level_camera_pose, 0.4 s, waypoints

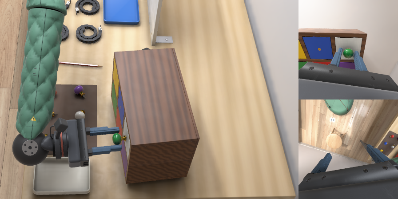R -582 822 759, 0 100 0, 79 0 61, 110. L 25 1057 664, 98 0 18, 17 21 -96, 36. Camera 1222, 8 80 60, 99 -10 0
R355706440500600500579500561110 L506764416598500518517521404036

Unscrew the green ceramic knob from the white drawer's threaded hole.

R354706440500600500579500561110 L506764416598500519518530406025
